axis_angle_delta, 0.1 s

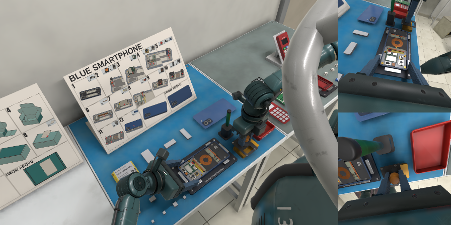R 290 -302 845, 0 1 -100, -25 -97 -1, 23. L 376 -89 836, -20 -78 -59, -97 25 0, 77. Base. Camera 151 191 1525, 46 -48 -75, -77 -64 -7

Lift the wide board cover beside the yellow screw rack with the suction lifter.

right position: -0.3 -1.1 -1.4; rotation: -0.96 0.25 -0.11 0.5; gripper: 0.0
left position: 0.0 0.0 0.0; rotation: -0.09 -0.72 0.69 0.1; gripper: 6.4
base: 0.0 0.0 0.0
